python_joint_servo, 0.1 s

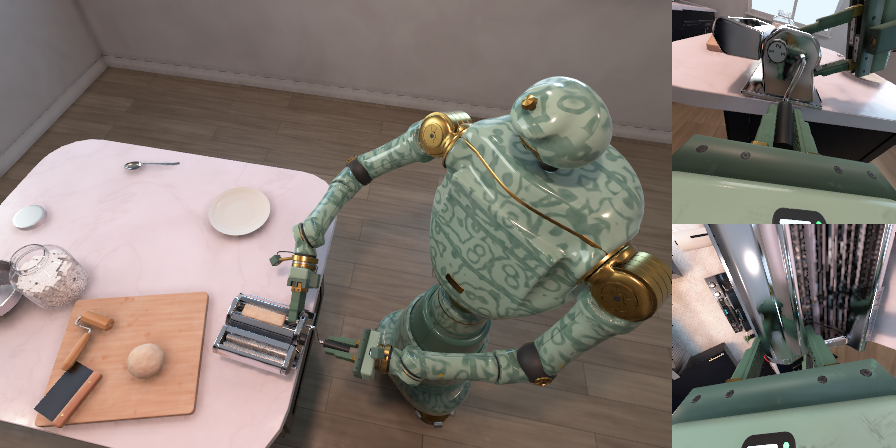R joints 22 39 -29 102 78 -45 -102, 529 -159 89, 60 65 -46, -36 -30 -89, 54. L joints 12 5 -36 86 68 -22 131, 483 -64 29, 63 -76 -18, -77 -64 0, 21. Torso joints 430. Camera 669 207 1017, -34 -48 -81, -83 55 2
right.servo_j([0.381, 0.676, -0.512, 1.780, 1.370, -0.787, -1.775])
right.gripper.move(0.054)
left.servo_j([0.217, 0.092, -0.620, 1.509, 1.193, -0.388, 2.286])
left.gripper.move(0.021)
torso.move(0.430)

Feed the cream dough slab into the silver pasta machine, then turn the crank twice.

right.servo_j([0.399, 0.667, -0.530, 1.750, 1.366, -0.816, -1.758])
right.gripper.move(0.030)
left.servo_j([0.263, 0.132, -0.698, 1.491, 1.377, -0.392, 2.280])
left.gripper.move(0.000)
